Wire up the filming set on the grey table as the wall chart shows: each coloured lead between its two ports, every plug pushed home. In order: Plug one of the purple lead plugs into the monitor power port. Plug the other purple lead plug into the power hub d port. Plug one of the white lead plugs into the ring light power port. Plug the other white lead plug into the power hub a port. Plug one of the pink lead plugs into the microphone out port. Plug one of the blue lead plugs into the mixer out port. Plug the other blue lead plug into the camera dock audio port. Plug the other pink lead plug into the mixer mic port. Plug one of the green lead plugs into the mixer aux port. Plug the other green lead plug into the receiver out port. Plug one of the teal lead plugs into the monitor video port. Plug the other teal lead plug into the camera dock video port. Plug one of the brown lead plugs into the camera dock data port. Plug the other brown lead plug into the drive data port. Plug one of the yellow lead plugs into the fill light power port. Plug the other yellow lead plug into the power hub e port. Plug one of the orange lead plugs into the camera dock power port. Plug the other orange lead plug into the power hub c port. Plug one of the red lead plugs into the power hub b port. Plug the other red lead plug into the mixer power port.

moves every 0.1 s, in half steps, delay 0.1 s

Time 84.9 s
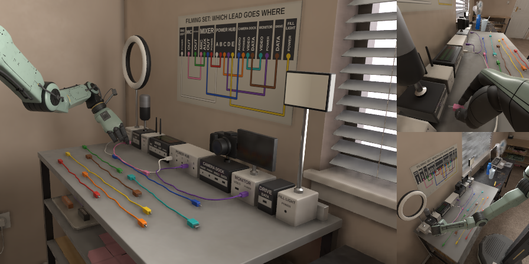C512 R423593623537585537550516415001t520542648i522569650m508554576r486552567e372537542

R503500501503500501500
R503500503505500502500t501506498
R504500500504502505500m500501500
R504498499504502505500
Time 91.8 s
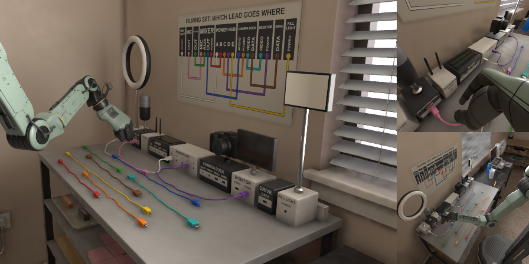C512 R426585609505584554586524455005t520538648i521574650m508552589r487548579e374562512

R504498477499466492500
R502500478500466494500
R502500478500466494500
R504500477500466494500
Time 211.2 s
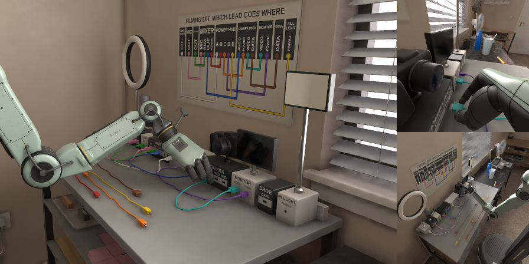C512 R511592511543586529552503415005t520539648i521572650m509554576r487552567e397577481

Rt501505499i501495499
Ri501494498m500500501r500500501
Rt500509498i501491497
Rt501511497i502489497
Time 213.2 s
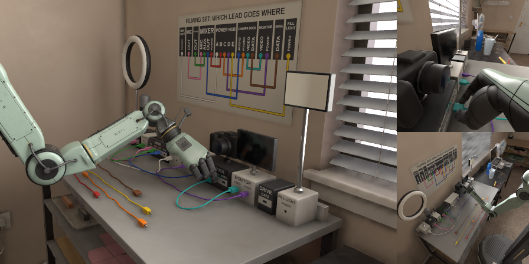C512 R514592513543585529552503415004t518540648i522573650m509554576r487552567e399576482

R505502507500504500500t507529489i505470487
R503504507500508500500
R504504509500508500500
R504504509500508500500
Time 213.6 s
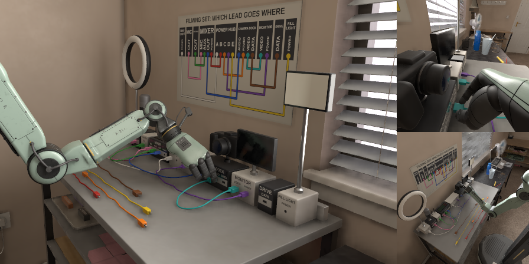C512 R514592513544585527548503413004t517540648i521572650m509554576r487552567e400575483

hold
hold
R506502504
hold
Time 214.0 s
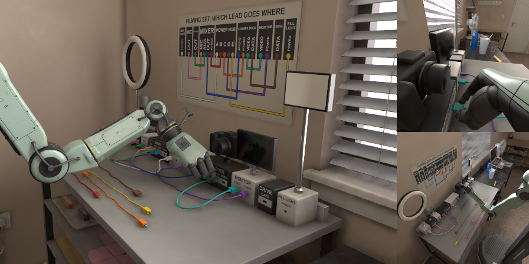C512 R514592513545585526546503411004t517540648i521572650m509554576r487552567e401575484

hold
R507502506502500499500
R509504507t508529488
R510504509501500497500
R510504509502502495500
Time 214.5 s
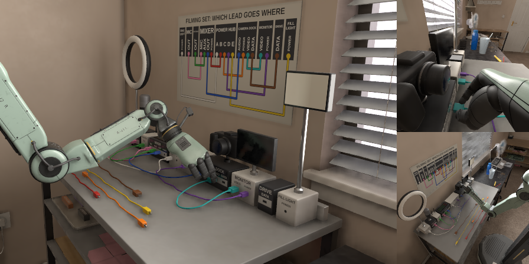C512 R514592514545585526546503411003t517541648i521573650m509554576r487552567e401575484

R511504511
R513506510503500497500t510528489
R513506512503500497500
R510504509
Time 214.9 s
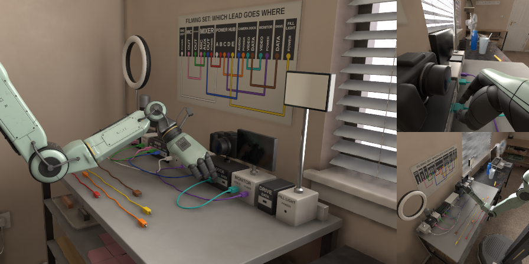C512 R515592514548584527545503411003t517541647i521573650m509554576r487552567e400575484

Rt506528489i506469486
hold
R510504509502500499500
hold
R509504507t507525491i505472488
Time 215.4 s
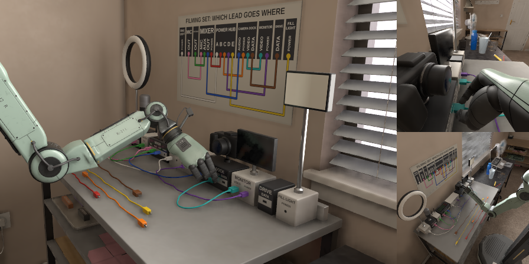C512 R515592514549583527544504410003t516541647i521573650m509554576r487552567e401575485

R506502504500496500500t506521493i504476491
R504502500498492501500t506517495i502479493
R501500497498490501500t506515496i498482494
R495502493497492503500t508514496i502484494
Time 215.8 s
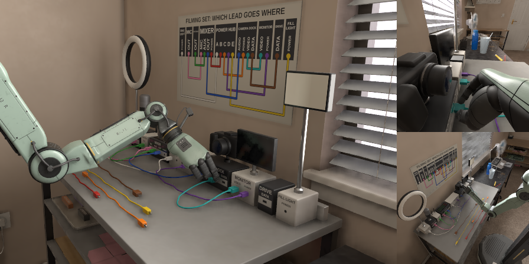C512 R515592514548583528546504411003t515541647i522572650m509554576r487552567e400575484

R496502495499494503500t507513496i501486495
Rt506513497i501487496
Rt505512497i500488496
hold
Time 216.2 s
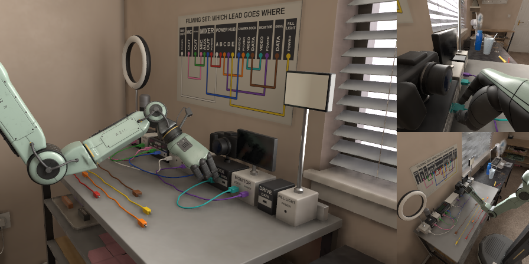C512 R515592514545584530550504414005t517539648i522572650m509554576r487552567e400576483

Rt504509498i501492498
Rt501503499i501497499
R500500500t499500500i501500500
Rt499500500i500501500
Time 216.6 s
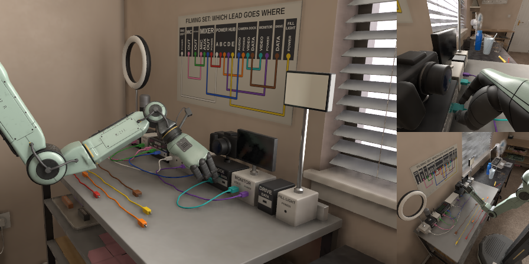C512 R515592514545584530550504414007t517537649i522573650m509554576r487552567e400576483

R500496500t500499500
R497492499i500501500
R494490496t500497500i499503500
R491488493i500503500
R488484492t501499500i499503500m500499506r500498505
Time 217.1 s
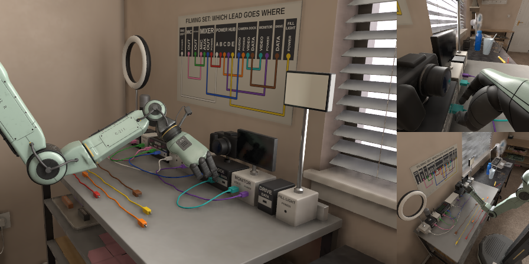C512 R514591513545584530550504413010t517535649i521575650m509554576r487552567e399576483

R487482490t502500500m500499505r500499506
R486484491498500501500m499498509r500499506
R482488492497494503500m500497505r500499507
R478494494494486507500m500498505
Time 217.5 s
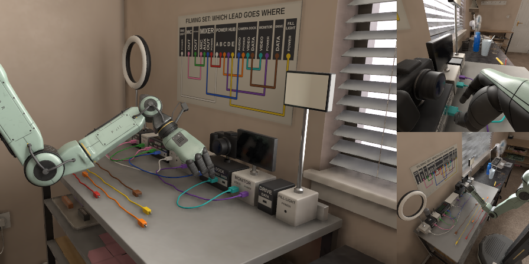C512 R511587511545584529551503414011t519535649i521578650m508551583r487550574e398577482

R473496491492480512500t501500500m500500503r500499505
R471494492488476513500
R469494493486472514500m500501502
R470494495484470515500m500501502
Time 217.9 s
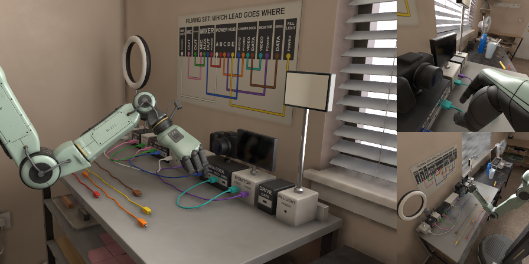C512 R505586510534589529562502421011t519535649i521578650m508550587r487549579e396578480

R473494496484470513500
R477496496484470513500m499501501
R477496496484470513500m499501501
R477496496483470511500m500501501
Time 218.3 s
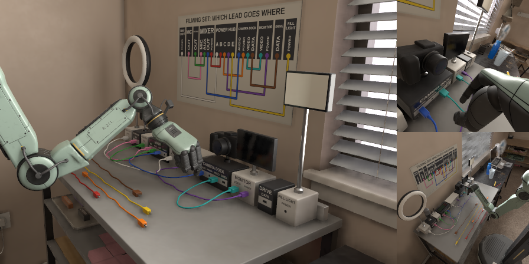C512 R498585509519595524578501438011t519534649i521578650m508551589r487549580e396578479

R476498499482470509500
R476498499480472508500
R476498499480470508500
R476500499481470506500
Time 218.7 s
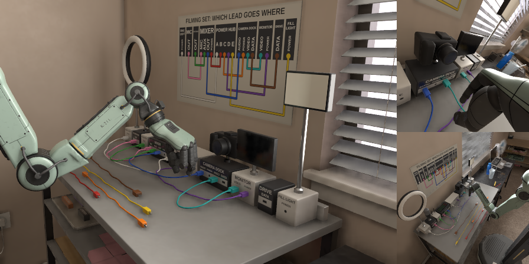C512 R492585507507599513590499457012t519534649i521578650m508552590r487549580e395578478

R476500499480470504500
R476498499480470504500
R476500499480472504500
R474502500479472502500
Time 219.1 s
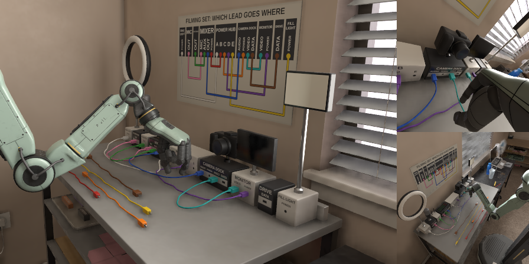C512 R486584507502600498598498480012t519534649i521578650m508552590r487549580e393579478

R474500500478470500500
R474500500478470500500
R472502500480470497500
R470504499480470497500
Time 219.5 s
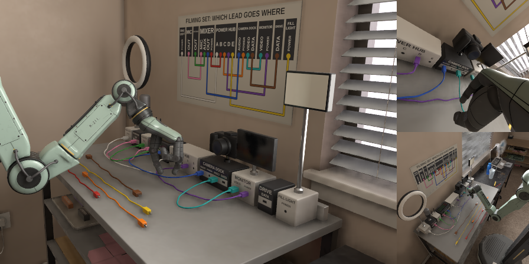C512 R481584506504598482600497503012t519534649i521578650m508552590r487549580e389581477

R469504497479472495500
R469504497480472493500
R466504496482470492500
R462504498482470492500
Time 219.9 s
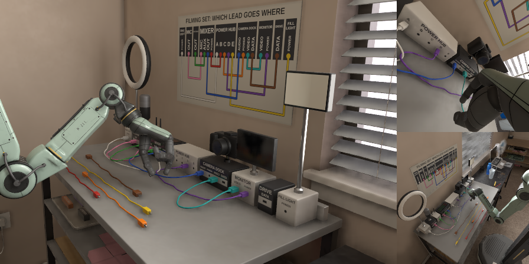C512 R474585505514594468596495526012t519534649i521578650m508552590r487549580e380583474

R460506497481472490500
R459508495481472490500
R458508493483474490500
R458508491487476490500
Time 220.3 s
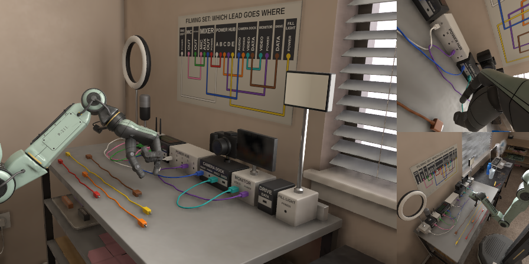C512 R466586504528587459587494548012t519534649i521578650m508552590r487549580e368585467

R458508491493484494500
R462508491497494497500
R479506495
R493502498
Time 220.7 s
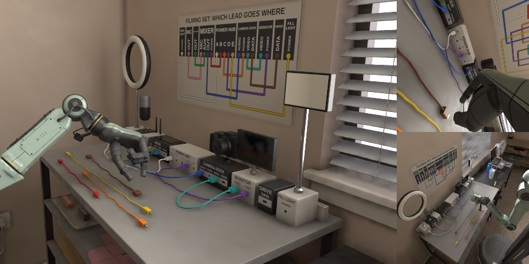C512 R457587502538582458580493559012t519534649i521578650m508552590r487549580e357585458

hold
hold
R505514496501500502500
R508528493501498502500
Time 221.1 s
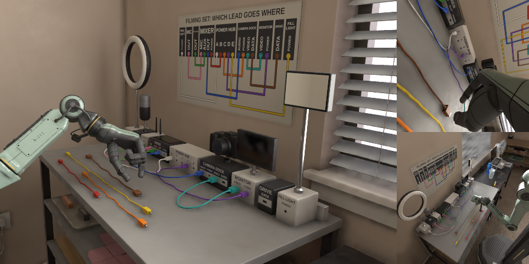C512 R456588502538582458581493559012t519534649i521578650m508552590r487549580e356585457

R508532493
R504532494
R501528497
R501524497
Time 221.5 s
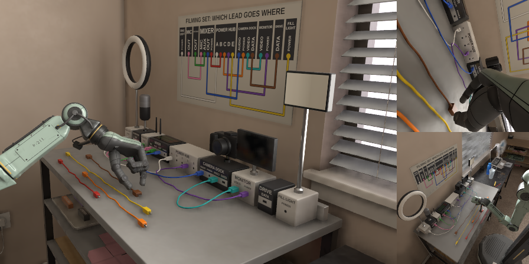C512 R458595500538583458580494560012t519534649i521578650m508552590r487549580e353585455

R502518499
R500514500
hold
hold
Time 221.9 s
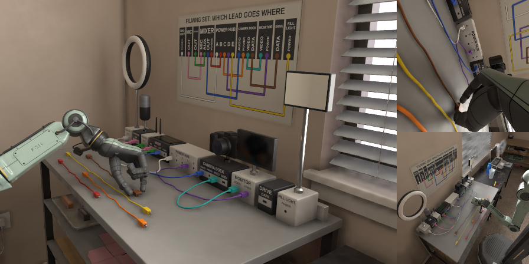C512 R458598500538582458580493559011t519535648i521578650m508552590r487549580e352585454

hold
Rt501502501i500495500
Rt501504501i500494500
Rt501505500i501493500
Rt502507500i501493500
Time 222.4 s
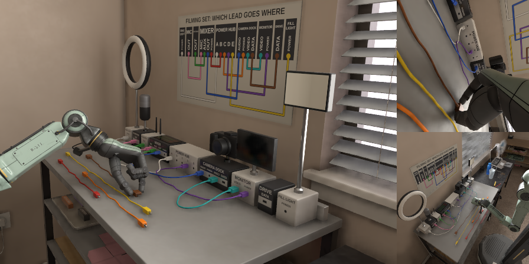C512 R458598500538582458580493559007t518537649i521573651m508552590r487549580e352585454

Rt502505498i501495498
Rt503511497i502490496m500500497r500500497
Rt503516495i502486494m500499496r500500496
hold
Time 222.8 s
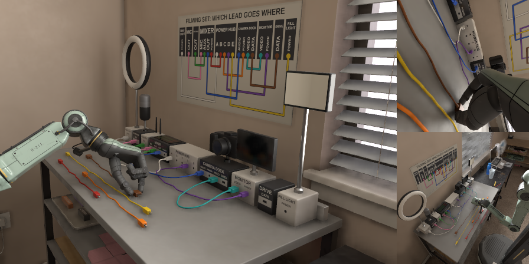C512 R458599500538582458580493559006t518537649i522571650m508552588r487549578e352585454

Rm500500496r500500497
Ri502487496m500500496r500500497
Rm500500496r500500497
Rm500500496r500500497
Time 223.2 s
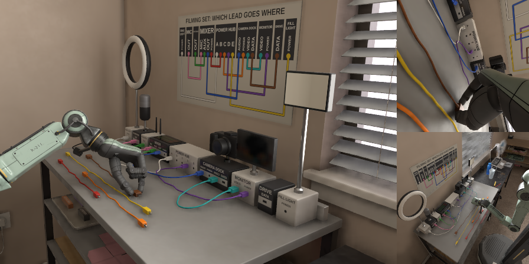C512 R458599500538582458580493559005t517538649i521571650m508552583r487549574e352585454

Rt504515496m500500496r500501497
R500494500
R500480500m500501497r500501497
R511462500t503511497i502491497r500501497
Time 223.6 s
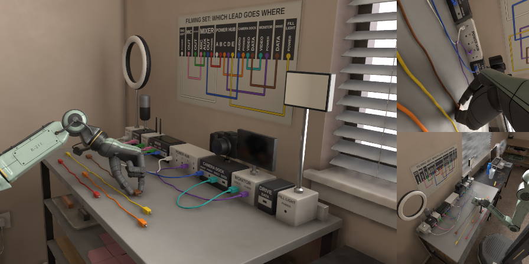C512 R458598500538582458580493560005t518538649i521572650m508552579r487550570e352585454

R526446500t502507498i501494498m500501498
R548442501500498500500m500501499r500501499
R572450502m500501500r500501501
R575466500500490500500t501508498i501493498
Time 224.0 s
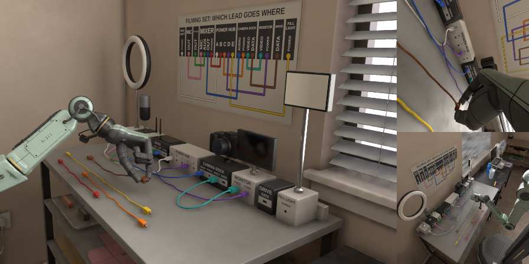C512 R466586500539583459579493560006t519538649i521572650m508554576r487551568e360585461

R559486498500474500500t501510498i501491498
R543496496500464500500t501511497i501490497m500500499r500500499
R535498495500464500500t502512497i502488497
R531502496502464499500t502513497i502486496
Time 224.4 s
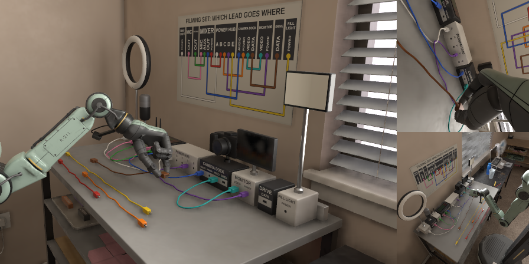C512 R479583500545583467566494575006t519538649i521572650m508554576r487551568e371585466

R532502498502462499500t502515496i502485495
R531502496500464500500
R530502495500464500500
R530502495502464499500
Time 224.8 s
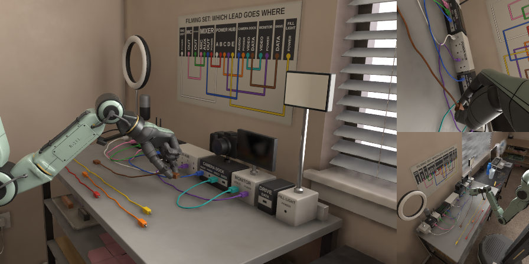C512 R486584500553583481542494591005t519538649i521572650m508554576r487551568e376584466

R530504495502464499500
R531504496500464500500
R533502496500464500500
R533502496501464502500
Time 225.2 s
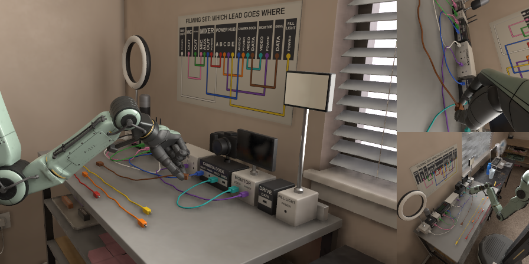C512 R494584499557582499511493599005t519538649i521572650m508554576r487551568e389582464

R533502496501464502500
R533504496500464500500
R531504496500464500500
R532504498500464500500
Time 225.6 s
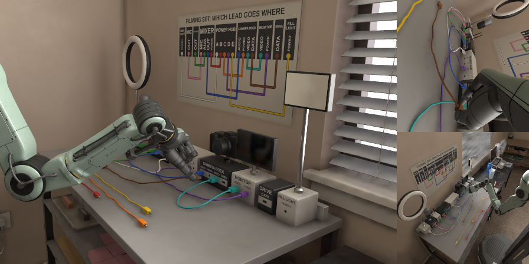C512 R501585499555582515483493598005t519538649i521572650m508554576r487551568e403577462

R532506500501464502500
R533508502501464502500
R534510504500464500500
R535514506500466500500
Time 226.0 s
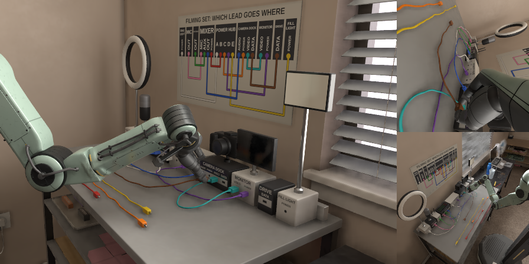C512 R508587500548582530456493589005t519538649i521572650m508554576r487551568e418569460

R534516510498468501500
R531518513498476501500
R528520517500488500500
R519516516500496500500
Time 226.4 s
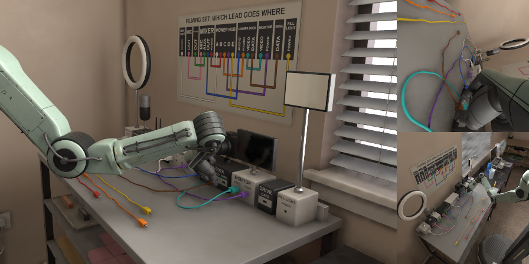C512 R515592503541583539440492580005t519538649i521572650m508554576r487551568e429560461

hold
Rt501513496i502488496
Rt500508498i501492498
Rt501507498i501494498
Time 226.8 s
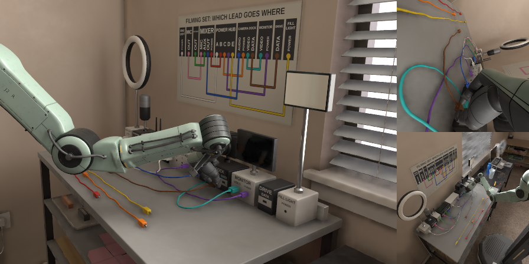C512 R516592504541583539440493580006t518538649i521572650m508554576r487551568e430559461

R505500502499500498500t502510497i502490497m500500501
R510500504t502513497i502487496
R514498507499502498500
R513498510m500500499
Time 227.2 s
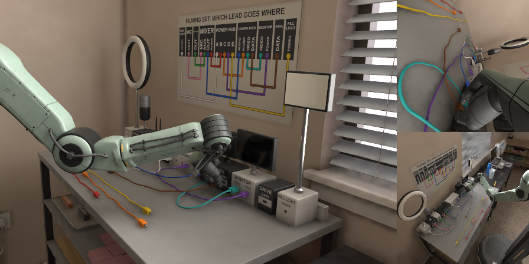C512 R518592505542582538440494580006t519539649i521572650m508554577r487551568e431558462

R510500509
R510500509
R509500507t501515495i503485495
R509502505t500518494i503482494
